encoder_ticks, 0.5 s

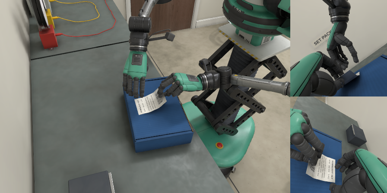R joints 85 11 -79 67 79 -55 -4, 592 99 119, 0 2 -100, 54 84 1, 35, tips 15 22 124, 21 72 125, 4 72 126, -13 72 121, -28 74 110. L joints 70 65 -98 126 -38 -54 110, 529 143 110, 72 -17 -67, -65 15 -74, 0, tips 15 -42 123, 23 -54 124, 6 -53 124, -10 -43 56, -22 -42 51. Torso joints 240. Base. Camera 829 632 687, -30 -63 -72, -91 42 1
3020,2178,1147,2813,2946,1417,2003,35,15,22,124,21,72,125,4,72,126,-13,72,121,-28,74,110,2845,2791,930,3477,1618,1437,3300,0,15,-42,123,23,-54,124,6,-53,124,-10,-43,56,-22,-42,51,240,0,0,2048

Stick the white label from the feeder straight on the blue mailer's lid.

2999,2087,1124,2688,2944,1465,1973,35,15,22,124,21,72,125,4,72,126,-13,72,121,-28,74,110,2843,2790,930,3475,1615,1438,3302,0,15,-48,121,23,-51,123,6,-50,122,-11,-44,55,-21,-41,51,241,0,0,2048
